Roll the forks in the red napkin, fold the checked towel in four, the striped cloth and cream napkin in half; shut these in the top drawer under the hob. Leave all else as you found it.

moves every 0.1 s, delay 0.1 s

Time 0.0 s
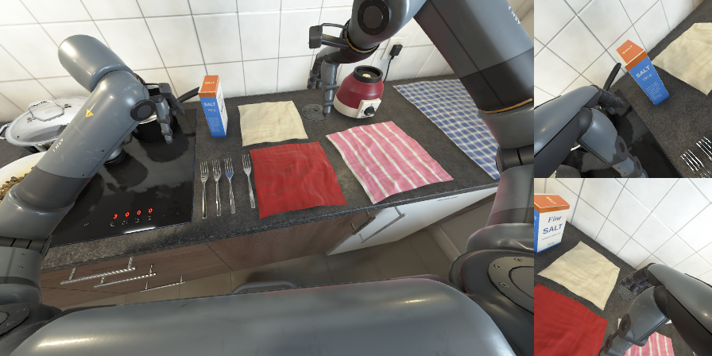C555 R533562354500600500492500600096t517487622i529606624m506607625r482607621e607553293 L433585354500600499508499400096t517513622i529394623m506393625r482393621e387582268 E495555

hold
E490498
E466492
E433485
E401478
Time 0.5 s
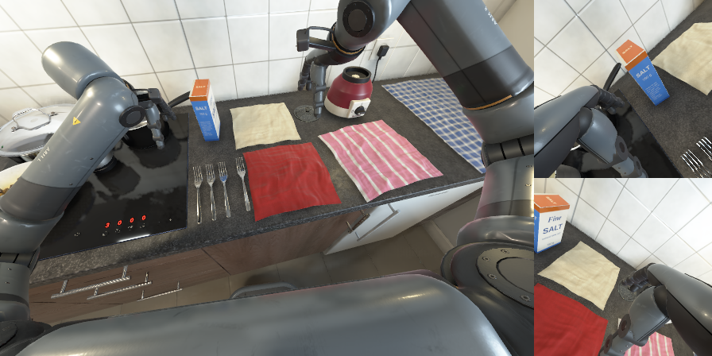C554 R524562356500600500485500599096t517487622i529606624m506607625r482607621e602553301 L424585348500600499516499401096t517513622i529394623m506393625r482393621e385582259 E491554

E381474
E377473
E390476
E419482
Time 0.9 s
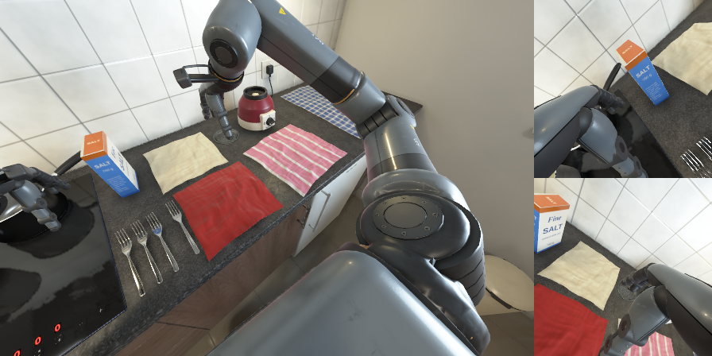C548 R461564351500600500440500580096t517487622i529606624m506607625r482607621e556555340 L377587297500600499561499420096t517513622i529394623m506393625r482393621e385584199 E463548

hold
hold
hold
hold
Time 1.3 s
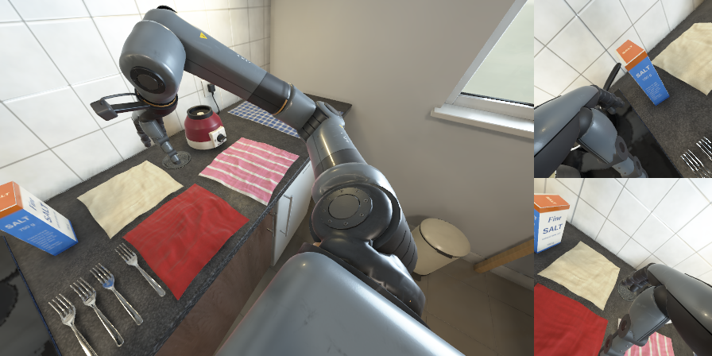C545 R436565339500600501424500565096t517487622i529606624m506607625r482607621e531556349 L365588269500600499576499435096t517513622i529394623m506393625r482393621e394585175 E450545

hold
hold
hold
E503500
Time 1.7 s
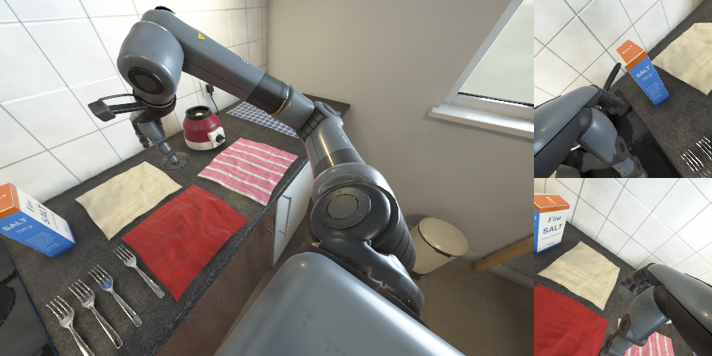C545 R436565339500600501424500565096t517487622i529606624m506607625r482607621e531556349 L365588268500600499576499435096t517513622i529394623m506393625r482393621e394585175 E450545

E518501
E543502
E574504
E603506
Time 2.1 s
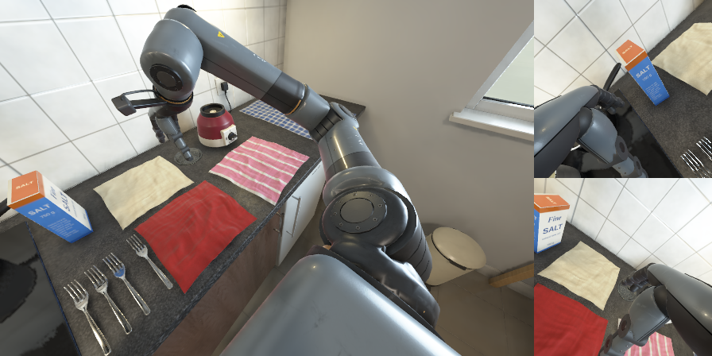C545 R448565345500600500431500572096t517487622i529606624m506607625r482607621e543556345 L370588282500600499569499428096t517513622i529394623m506393625r482393621e389585186 E456545

E628507
E647508
E659508
E662508
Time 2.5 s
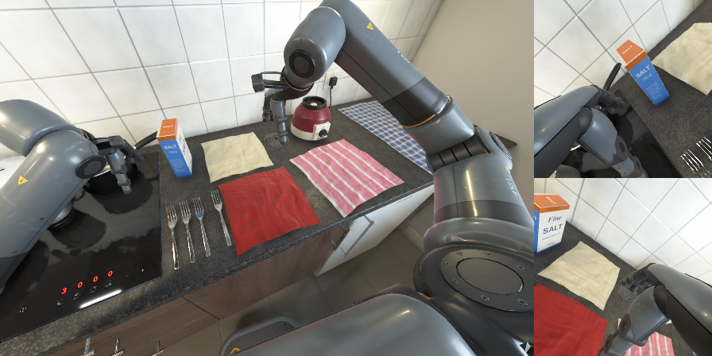C547 R517565355500600500480500598096t517487622i529606624m506607625r482607621e598556305 L418588343500600499520499402096t517513622i529394623m506393625r482393621e383585251 E488547

E658508
E646508
E627507
E601505
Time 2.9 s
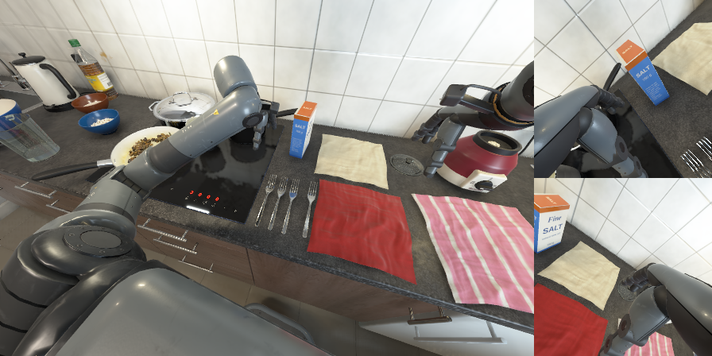C549 R598564310501600500551500586096t517487622i529606624m506607625r482607621e623555218 L516587368499600499449499414096t517513622i529394623m506393625r482393621e429584324 E531549

E571504
hold
hold
hold
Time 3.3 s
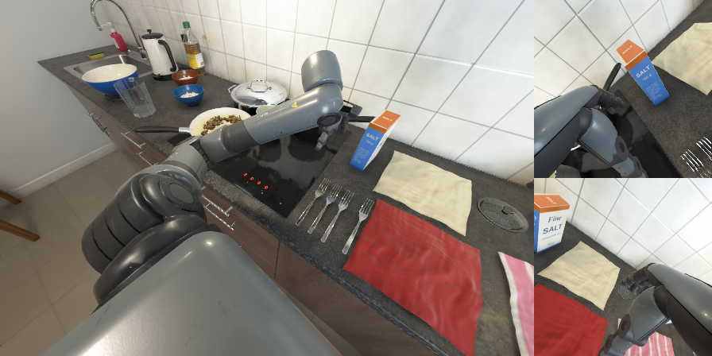C550 R614564285501600500570500571096t517487622i529606624m506607625r482607621e617554189 L549587361499600500430499429096t517513622i529394623m506393625r482393621e453583338 E544550

hold
hold
hold
hold
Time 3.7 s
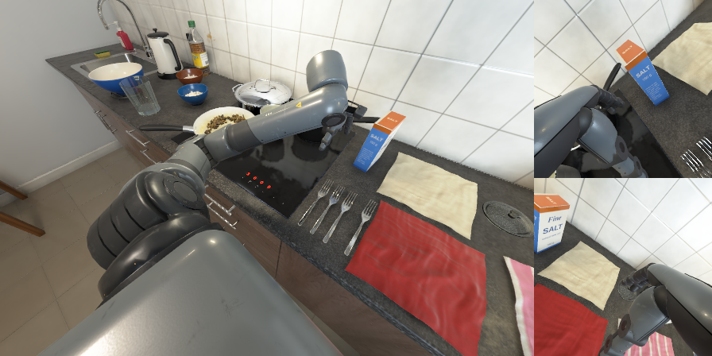C550 R615564284501600500571500571096t517487622i529606624m506607625r482607621e617554188 L550586360499600500429499429096t517513622i529394623m506393625r482393621e454583339 E545550

R500499500 L500499500
R500495500e500495500 L500495500e500495500
R500489500e500489500 L500489500e500489500
R500483500e500483500 L500483500e500483500
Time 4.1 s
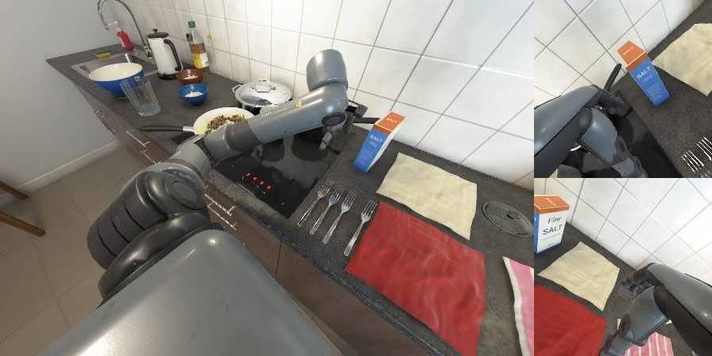C550 R615563284500600500571500571096t517487622i529606624m506607625r482607621e617555188 L550586360499600500429499429096t517513622i529394623m506393625r482393621e454584339 E545550

R499477499e500479501 L499477499e501479501
R499475499e500478501 L499475499e501478501
R500477500e500479501 L500477500e501479501
R500481500e500481500 L500481500e500481500
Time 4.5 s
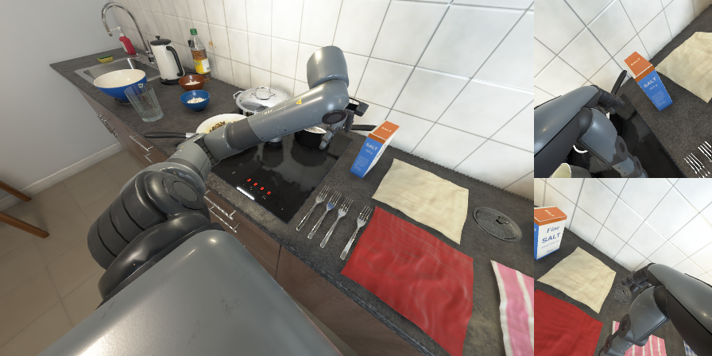C550 R615562283501600500571500571096t517487622i529606624m506607625r482607621e617555189 L550585360499600500429499429096t517513622i529394623m506393625r482393621e455584339 E545550

R500482500e500481500 L500482500e500481500
R500481500e500481500 L500480500e500481500
R500480500e500480500 L500480500e500480500
R500480500e500480500 L500480500e500480500
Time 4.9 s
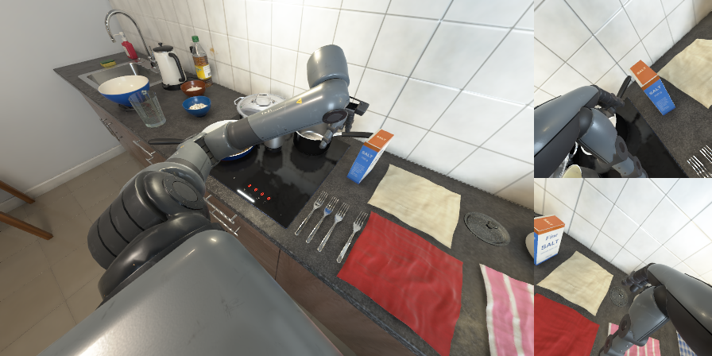C550 R615562284500600500571500571096t517487622i529606624m506607625r482607621e617555189 L550584360499600500429499429096t517513622i529394623m506393625r482393621e455584339 E545550

R500481500e500481499 L500481500e500481499
R500480500e500480499 L500480500e500480499
R500478500e500478500 L500478500e500478500
R500479499e500478500 L499479500e499478500
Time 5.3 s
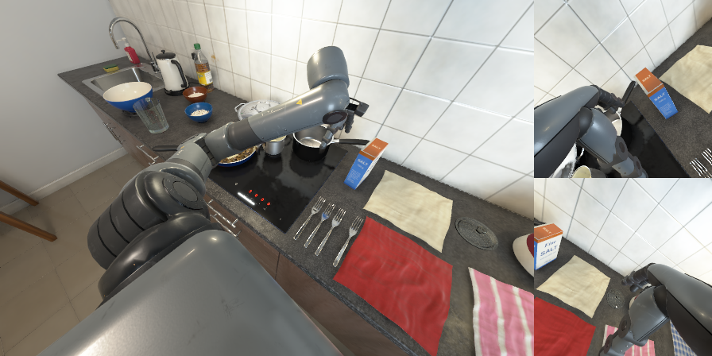C550 R615562284500600500571500571096t517487622i529606624m506607625r482607621e617555189 L550585360499600500429499429096t517513622i529394623m506393625r482393621e455584339 E545550

R499484499e500481498 L499484500e498481499
R499490500e500487498 L500491500e498487498
hold
hold
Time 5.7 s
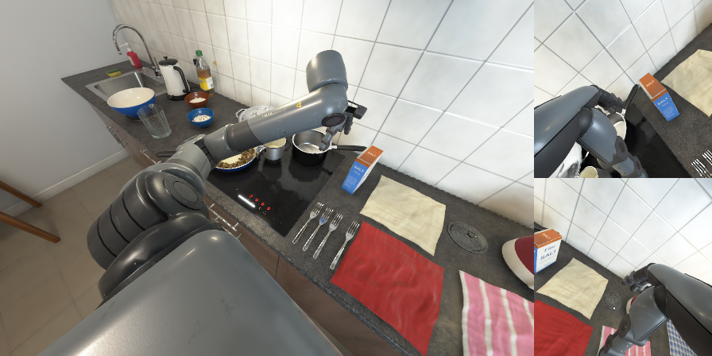C550 R615564284500600500571500571096t517487622i529606624m506607625r482607621e617555188 L550587360499600500429499429096t517513622i529394623m506393625r482393621e455584339 E545550

hold
L500498500
hold
B497500498
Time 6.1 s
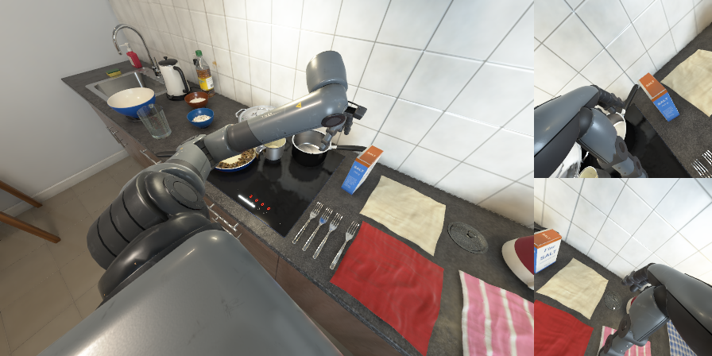C550 R615564284500600500571500571096t517487622i529606624m506607625r482607621e617555188 L550587360499600500429499429096t517513622i529394623m506393625r482393621e454584339 E545550

B487500492
B471500482
B458501473
R494496491 L495495492 B453501470
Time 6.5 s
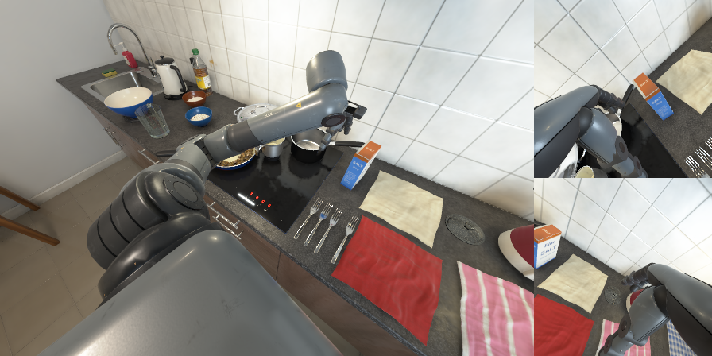C551 R614565283500600499571501571096t517487622i529606623m506607625r482607621e615554186 L549588359499600499429498429096t517513622i529394623m506393625r482393621e452583336 E545550

L495495491 B457501473
B468501481
B484500491
R507505512 L506507511
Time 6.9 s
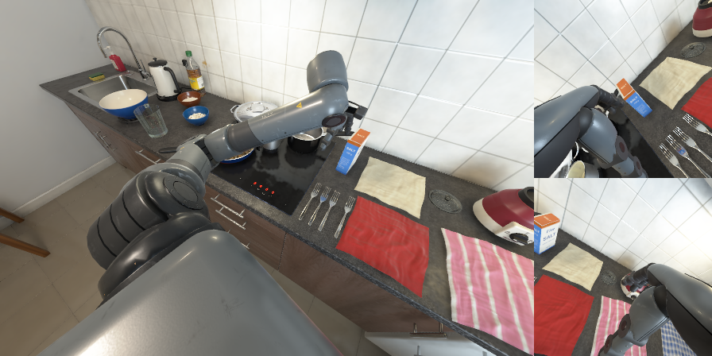C550 R615563284501600501571499571096t517487622i529606623m506607625r482607621e619555191 L551585361500600501429500429096t517513622i529394623m506393625r482393621e457584342 E545550

hold
hold
hold
hold
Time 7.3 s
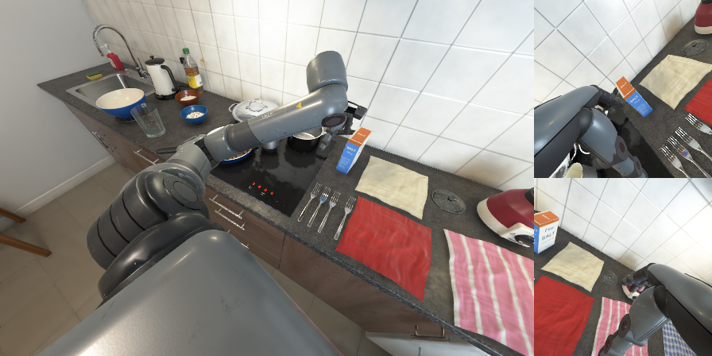C550 R615564283500600499571500571096t517487622i529606623m506607625r482607621e616554187 L550587360499600499429499429096t517513622i529394623m506393625r482393621e453584337 E545550

hold
hold
hold
hold
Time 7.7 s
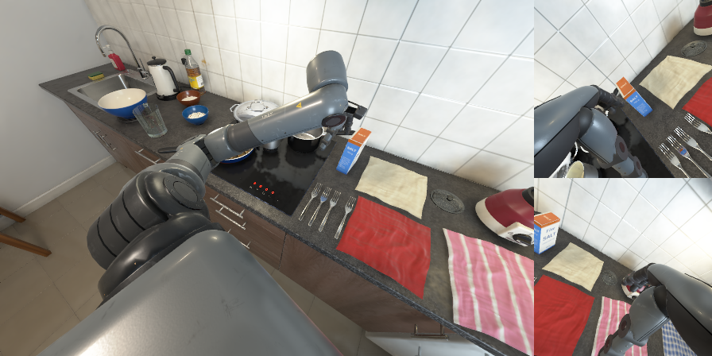C550 R615564284501600500571500571096t517487622i529606623m506607625r482607621e617555188 L550587360499600500429499429096t517513622i529394623m506393625r482393621e455584339 E545550

hold
E487501
E460504
E426508
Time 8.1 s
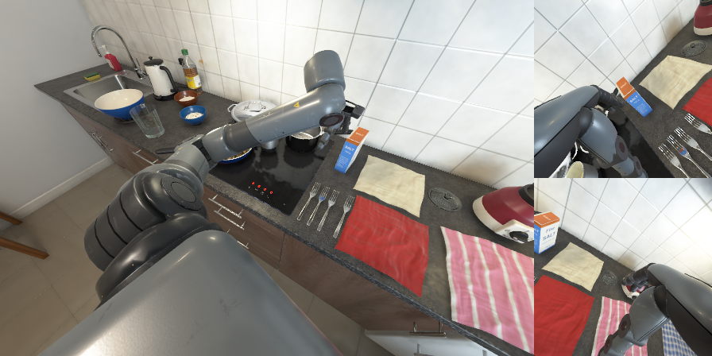C550 R613564287501600500569500573096t517487622i529606623m506607625r482607621e618555192 L547587361499600500431499427096t517513622i529394623m506393625r482393621e452584338 E543550

E396511
E378513
E376513
E390512
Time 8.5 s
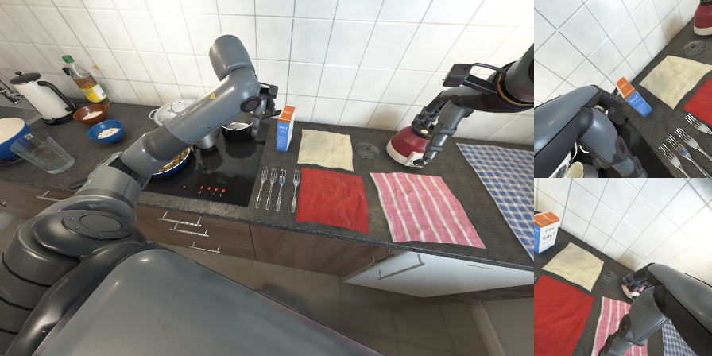C553 R571563336500600500525500597096t517487622i529606623m506607625r482607621e621553254 L476586368499600499475499403096t517513622i529394623m506393625r482393621e405583301 E514553

E419509
hold
hold
hold
